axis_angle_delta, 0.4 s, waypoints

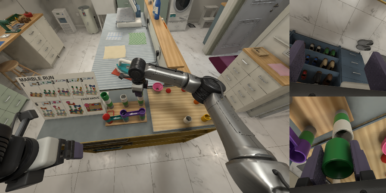R 554 -94 185, -1 0 -100, 89 -46 0, 38. L 300 205 339, 0 0 -100, 0 -100 0, 94. Base. Head -18 57. Camera 226 -21 657, 51 -17 -84, -31 -95 0

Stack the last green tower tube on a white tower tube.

right position: 2.5 8.7 0.9; rotation: 0.42 -0.91 0.05 0.3; gripper: 2.8
left position: 0.0 0.0 0.0
base: 0.0 0.0 0.0
